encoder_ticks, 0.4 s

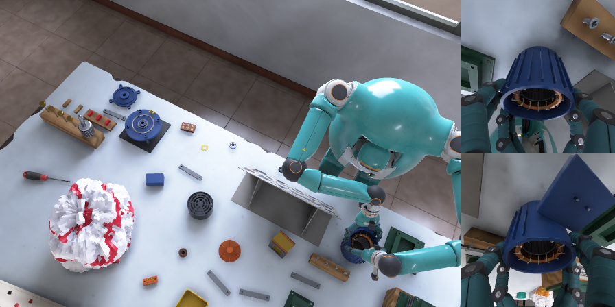R joints 84 23 -75 111 -130 84 162, 392 102 100, 35 23 -91, -54 84 1, 101, tips 0 -59 146, 12 55 148, -12 63 147. L joints 80 49 -70 86 -74 89 -15, 433 126 99, -39 -17 -91, 39 -92 1, 103, tips 0 61 146, 12 -57 148, -12 -61 147. Torso joints 467. Base. Camera 990 -231 1529, -42 -18 -89, -46 88 4
3005,2305,1193,3306,570,2998,3895,101,0,-59,146,12,55,148,-12,63,147,2964,2601,1255,3024,1202,3063,1876,103,0,61,146,12,-57,148,-12,-61,147,467,0,0,2048

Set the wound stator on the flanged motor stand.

3048,2314,1228,3325,618,3029,3903,85,0,-16,143,12,20,145,-12,23,147,2992,2622,1276,3047,1236,3094,1897,88,0,16,143,12,-21,146,-12,-22,146,468,0,0,2048
